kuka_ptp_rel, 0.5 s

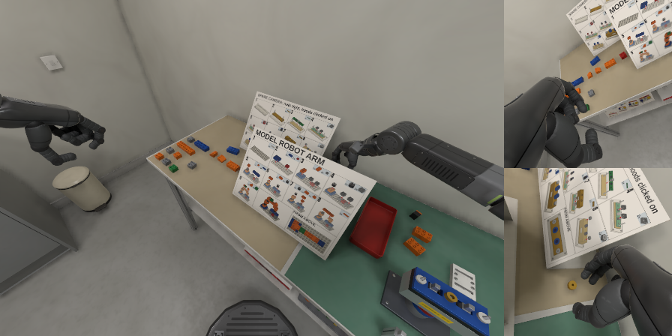R joints 72 61 -75 90 73 -54 16, 547 -331 1002, -2 2 -100, 96 27 -1, 36, tips 15 21 125, 24 72 125, 6 72 125, -10 40 66, -21 39 60. L joints 88 87 -57 114 103 -81 1, 368 362 1215, 0 0 -100, -86 51 0, 15, tips 17 -26 107, 17 -68 108, 6 -43 74, -10 -40 66, -22 -39 59. Torso joints 375. Base. Head 0 45. Camera 73 0 1470, 71 0 -71, 0 -100 0

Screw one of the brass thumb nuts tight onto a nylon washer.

R: PTP_REL {A1 -4.28, A2 -11.58, A3 -1.19, A4 -16.52, A5 -12.36, A6 4.42, A7 13.27}
R: GRIP(35.6)
L: PTP_REL {A1 0.01, A2 0.04, A3 0.02, A4 0.06, A5 0.02, A6 0.00, A7 0.03}
L: GRIP(15.6)
